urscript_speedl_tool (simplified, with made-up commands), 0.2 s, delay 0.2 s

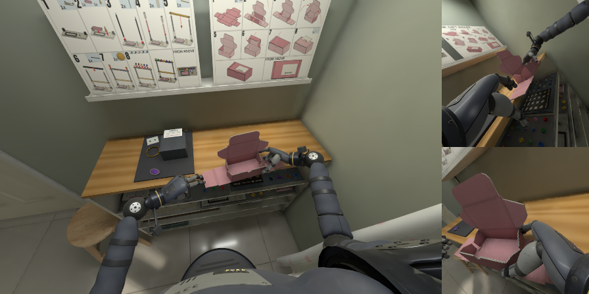R 179 573 405, -81 53 -24, -29 -1 96, 91, tips 16 -5 124, 25 105 124, 8 97 126, -10 43 56, -22 42 51. L -108 585 277, 51 77 38, -62 63 -46, 80, tips 15 0 124, 23 -94 126, 7 -96 125, -10 -40 66, -22 -39 60. Base. Head -9 49. Camera 1421, 0 75 66, 100 0 0

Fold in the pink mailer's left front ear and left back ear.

right: speedl(in_tool([0.000, 0.000, 0.000, 0.00, 0.00, 0.00]), a=5)
right: rq_move(53)
right: set_thumb([0.000, -0.005, 0.002])
right: set_index([0.002, 0.005, -0.002])
right: set_middle([0.000, 0.000, 0.000])
right: set_ring([0.000, 0.000, 0.000])
right: set_little([0.000, 0.000, 0.000])
left: speedl(in_tool([-0.007, 0.093, 0.109, 0.50, 0.02, -0.02]), a=5)
left: rq_move(102)
left: set_thumb([0.001, -0.031, 0.001])
left: set_index([0.000, 0.035, 0.000])
left: set_middle([0.000, 0.034, 0.000])
left: set_ring([0.000, 0.000, 0.000])
left: set_little([0.000, 0.000, 0.000])
set_base([0.000, 0.000, 0.00])
set_head([0.00, 0.00])
